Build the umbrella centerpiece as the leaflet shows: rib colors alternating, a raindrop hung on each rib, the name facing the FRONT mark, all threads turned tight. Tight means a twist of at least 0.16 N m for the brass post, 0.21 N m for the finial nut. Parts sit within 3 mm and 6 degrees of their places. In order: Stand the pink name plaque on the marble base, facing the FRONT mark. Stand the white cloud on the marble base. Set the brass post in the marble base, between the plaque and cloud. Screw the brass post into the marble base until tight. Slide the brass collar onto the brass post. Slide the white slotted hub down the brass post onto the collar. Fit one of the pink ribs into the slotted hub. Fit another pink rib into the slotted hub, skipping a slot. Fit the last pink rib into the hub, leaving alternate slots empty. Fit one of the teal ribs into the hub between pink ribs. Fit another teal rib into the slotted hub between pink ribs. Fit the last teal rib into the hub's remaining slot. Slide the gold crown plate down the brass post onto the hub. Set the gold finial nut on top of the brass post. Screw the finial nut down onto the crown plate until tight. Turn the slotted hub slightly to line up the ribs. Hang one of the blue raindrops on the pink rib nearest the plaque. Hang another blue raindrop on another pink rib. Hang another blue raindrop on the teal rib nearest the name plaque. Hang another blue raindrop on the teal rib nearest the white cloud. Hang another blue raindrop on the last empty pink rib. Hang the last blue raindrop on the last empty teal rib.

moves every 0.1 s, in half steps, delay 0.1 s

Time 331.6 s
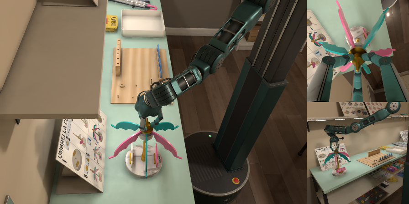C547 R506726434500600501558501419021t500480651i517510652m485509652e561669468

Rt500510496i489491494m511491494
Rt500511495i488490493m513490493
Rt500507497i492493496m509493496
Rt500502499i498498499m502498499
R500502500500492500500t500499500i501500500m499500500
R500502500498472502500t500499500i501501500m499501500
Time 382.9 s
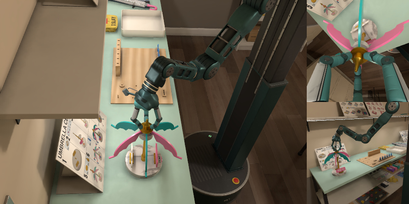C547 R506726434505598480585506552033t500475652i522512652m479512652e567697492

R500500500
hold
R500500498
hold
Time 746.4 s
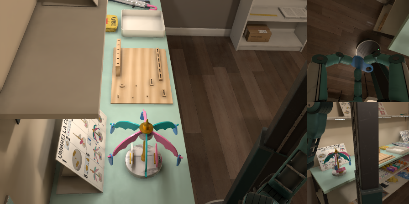C547 R563718304500600500514500599031t500477635i521512636m479512637e601709350

R498500501 B500500439
B500500431
R500498503 B500500426
B500500420
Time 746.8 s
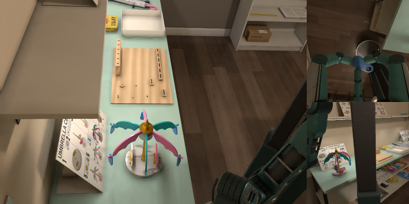C547 R548718319500600500531500595031t500477635i521512636m479512637e594709357

B500500417
B500500415
R500500500 B500500415
B500500417
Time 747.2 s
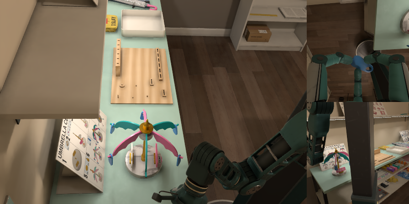C547 R533718343500600500553500585031t500477635i521512636m479512637e586709369

B500500419
B500500424
B499500429
B499500437
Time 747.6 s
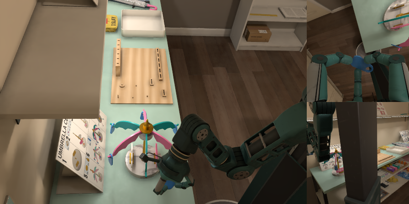C547 R524718368500600500571500571031t500477635i521512636m479512637e582709382

B500500445
B500500455
B500500465
B500500476
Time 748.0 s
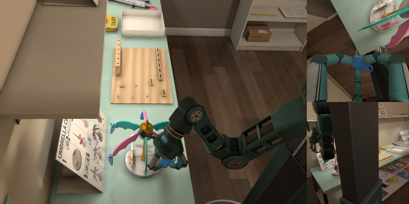C547 R522718386500600500580500560031t500477635i521512636m479512637e580709391

R501500496 B500500487
hold
hold
B500500500
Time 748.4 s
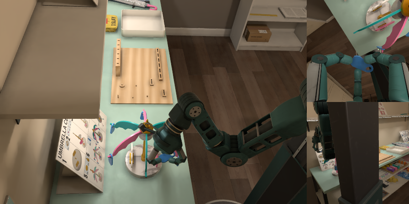C547 R521718390500600500582500557031t500477635i521512636m479512637e580709394

R500504500
R500514500e500514500
R500528500e498530500
R500542500e498542500
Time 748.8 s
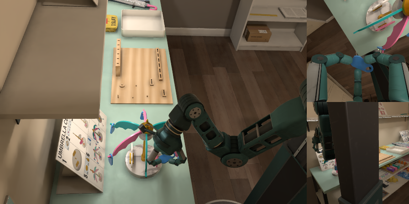C547 R522720390500600500582500557031t500477635i521512636m479512637e581710394

R500552500e504548501
R500556500e506550499
R500552500e504548499
R500546500t500500501e502544500
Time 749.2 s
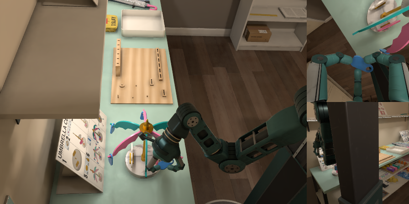C547 R521731390500600500582500557031t500477635i521512636m479512637e581719394

R500544500e500542500
R500544500t500501500e500544500
R500542500e498544500
R500542500e498544500
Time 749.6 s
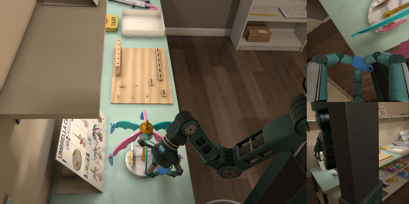C547 R521740390500600500582500557031t500477636i521512636m479512637e582728394

R500542500e500544500
R500542500e500542500
R500540500e498542500
R500532500e492540501
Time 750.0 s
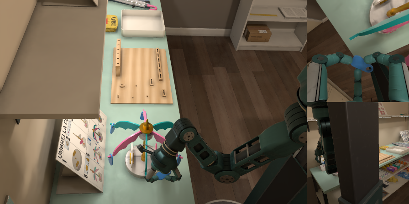C547 R521749390500600500582500557031t500477636i521512636m479512637e582737394

R500518500e492526501
hold
hold
hold
